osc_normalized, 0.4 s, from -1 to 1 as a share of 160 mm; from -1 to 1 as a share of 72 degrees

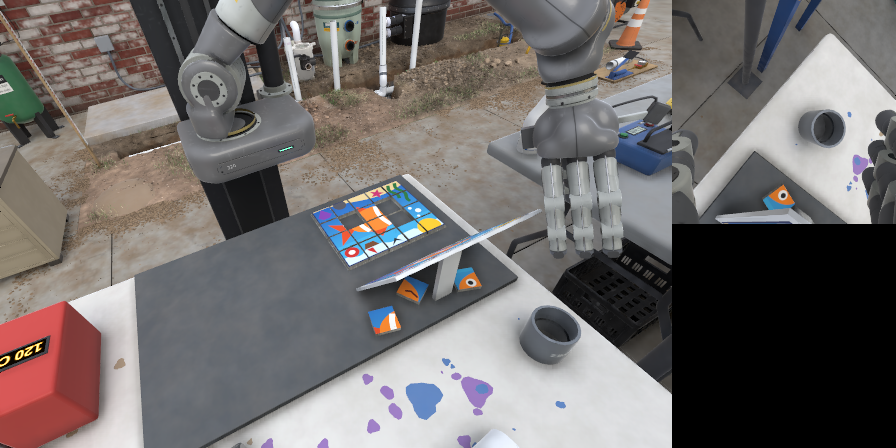R 629 413 202, 42 4 -91, 58 -78 23, 152, tips 0 -92 176, 30 91 178, 0 91 178, -30 91 178. Base. Camera 827 -81 590, -67 28 -69, 45 89 -8

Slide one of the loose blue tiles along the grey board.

[0.256, -0.525, -0.241, -0.150, 0.164, -0.093, -1.00, 0.000, 0.000, 0.000, 0.000, 0.000, 0.000, 0.000, 0.000, 0.000, 0.000, 0.000, 0.000, 0.000, 0.000, 0.000]
